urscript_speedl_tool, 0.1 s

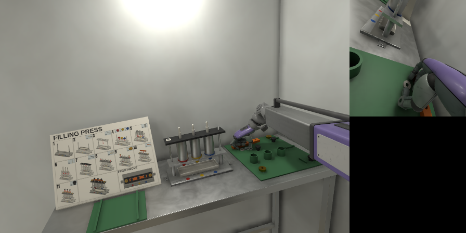R 279 503 895, -1 100 0, -96 -1 27, 9, tips 17 28 104, 17 69 104, 7 36 86, -9 31 78, -18 32 70. Base. Camera 1366, -4 29 96, 99 14 0

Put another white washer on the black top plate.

speedl(in_tool([0.000, 0.000, 0.000, 0.00, 0.00, 0.00]), a=5)
rq_move(239)
set_thumb([-0.002, 0.010, 0.001])
set_index([0.002, -0.015, 0.000])
set_middle([0.000, 0.000, 0.000])
set_ring([0.000, 0.000, 0.000])
set_little([0.000, 0.000, 0.000])
set_base([0.000, 0.000, 0.00])
